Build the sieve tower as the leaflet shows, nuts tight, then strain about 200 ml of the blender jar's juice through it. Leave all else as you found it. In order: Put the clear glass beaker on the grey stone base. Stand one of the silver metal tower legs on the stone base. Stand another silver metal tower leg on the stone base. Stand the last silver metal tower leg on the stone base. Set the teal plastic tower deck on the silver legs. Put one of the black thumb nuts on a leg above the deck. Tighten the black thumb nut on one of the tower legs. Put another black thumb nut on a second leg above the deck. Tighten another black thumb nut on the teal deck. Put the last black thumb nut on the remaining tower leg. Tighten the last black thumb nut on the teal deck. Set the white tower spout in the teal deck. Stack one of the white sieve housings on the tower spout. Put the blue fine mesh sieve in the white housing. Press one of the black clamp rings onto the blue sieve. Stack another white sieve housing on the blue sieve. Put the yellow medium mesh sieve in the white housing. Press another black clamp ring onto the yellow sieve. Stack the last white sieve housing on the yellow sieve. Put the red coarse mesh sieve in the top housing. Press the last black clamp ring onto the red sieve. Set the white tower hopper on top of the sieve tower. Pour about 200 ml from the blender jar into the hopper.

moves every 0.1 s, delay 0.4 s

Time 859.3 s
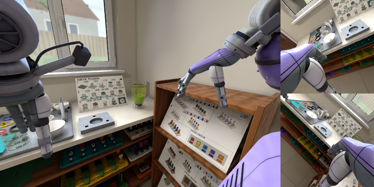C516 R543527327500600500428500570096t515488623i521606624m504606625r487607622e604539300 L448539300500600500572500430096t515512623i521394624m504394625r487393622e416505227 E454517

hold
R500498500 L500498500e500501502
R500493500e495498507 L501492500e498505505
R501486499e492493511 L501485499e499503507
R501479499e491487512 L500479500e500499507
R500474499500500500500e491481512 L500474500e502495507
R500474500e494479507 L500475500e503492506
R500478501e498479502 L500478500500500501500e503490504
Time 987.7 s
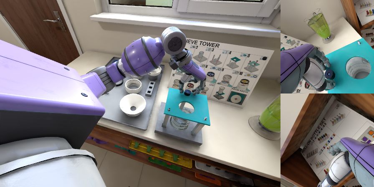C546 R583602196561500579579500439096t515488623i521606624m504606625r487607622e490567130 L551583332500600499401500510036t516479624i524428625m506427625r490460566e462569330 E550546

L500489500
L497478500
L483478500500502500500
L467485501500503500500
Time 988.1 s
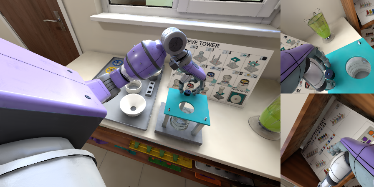C546 R583602196561500579579500439096t515488623i521606624m504606625r487607622e490567130 L551584332500600500401500510036t516479624i524428625m506427625r490460566e466575327 E550546

L454495502500504500500
L448501504500504500500
L447507505500504500500e448499490
L448510507500505501500e450500485
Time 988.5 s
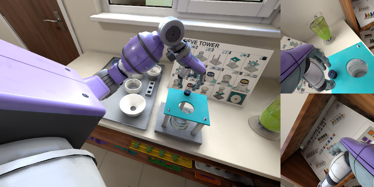C546 R583602196561500579579500439096t515488623i521606624m504606625r487607622e489567130 L546576333500600500401500512036t516479624i524428625m506427625r490460566e465572329 E550546

L449514509500505501500e454500481
L451516512499505501500e460504478
L451519514499505501500e468508476
L453519516500505501500e475510477
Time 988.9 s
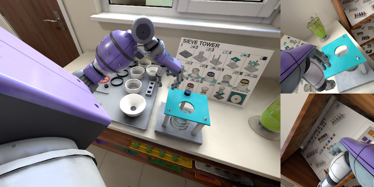C546 R583602196561500579579500439096t515488623i521606624m504606625r487607622e490567130 L525577334501600500402501518036t516479624i524428625m506427625r490460566e445570327 E550546

L453519518500505501500
L454520520500504501500
L454520523500504501500e482498486
L456520525500505501500e481490491
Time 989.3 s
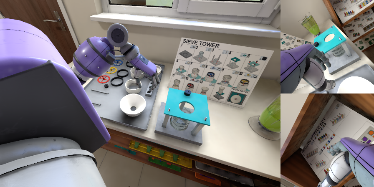C546 R583602196561500579579500439096t515488623i521606624m504606625r487607622e490567130 L504584340501600500403501525036t516479624i524428625m506427625r490460566e428573318 E550546

L456520528500505501500
L458520529500504501500e488486500
L460519530500504500500e490482505
L461518532501505500500e496482510
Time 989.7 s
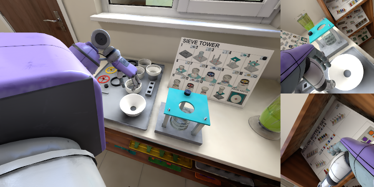C546 R583602196561500579579500439096t515488623i521606624m504606625r487607622e490567130 L484592349500600500405500531036t516479624i524428625m506427625r490460566e420575310 E550546

L463518533501505501500
L465518535501504501500
L468518536501504501500
L471516533500504501500
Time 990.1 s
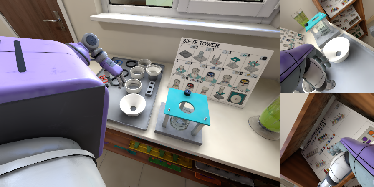C546 R583602196561500579579500439096t515488623i521606624m504606625r487607622e490567130 L466600361501600500407501538036t516479624i524428625m506427625r490460566e415568310 E550546

L476516527
L484516519501501501500
L492512510
L498505503501501501500
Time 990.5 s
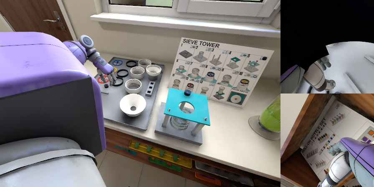C546 R583602196561500579579500439096t515488623i521606624m504606625r487607622e490567130 L452608376501600500410501544036t516479624i524428625m506427625r490460566e418561318 E550546

hold
hold
L501510501
L501518501499500500500
